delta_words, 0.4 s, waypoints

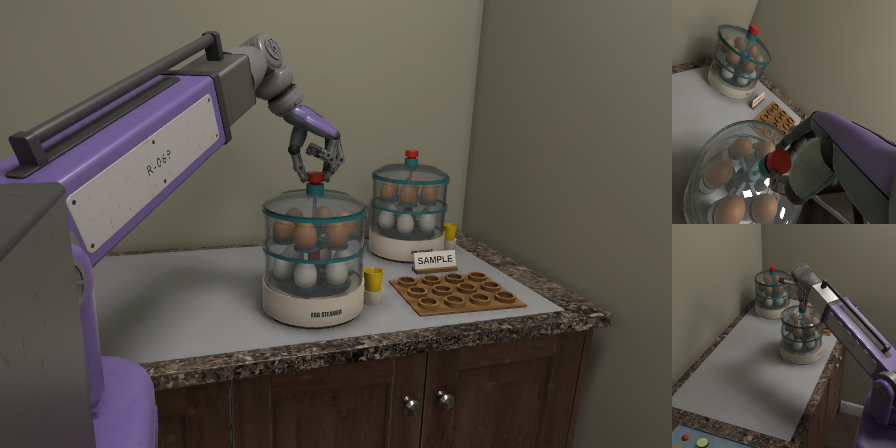R -33 170 933, -1 100 0, 94 1 33, 26, tips 13 26 121, 24 68 123, 6 66 122, -8 28 69, -16 30 59. Base. Camera 440, 1 27 96, 100 -3 0

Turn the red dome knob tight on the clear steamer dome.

R up 2 cw 43 close 16t505515496i499495499m500496499r500500496l500501498 B500500500
